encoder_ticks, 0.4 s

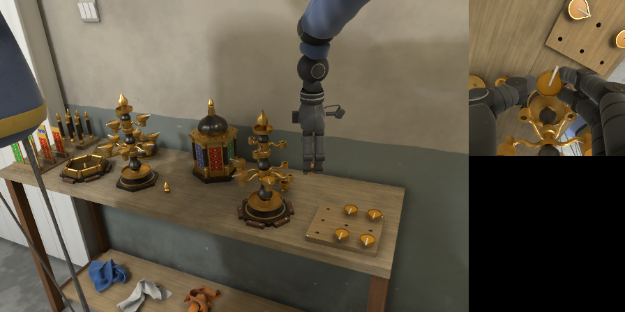R joints 88 42 -118 95 -61 -5 -77, 753 -305 150, 0 0 -100, -77 -64 1, 24, tips 0 -23 176, 15 23 177, -15 24 177. Torso joints 910. Camera -69 -799 643, 65 62 -44, 67 -74 -6
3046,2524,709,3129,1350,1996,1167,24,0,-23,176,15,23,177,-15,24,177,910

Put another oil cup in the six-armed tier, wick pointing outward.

3091,2503,666,3162,1362,2012,880,9,0,-6,170,15,10,173,-15,9,173,910
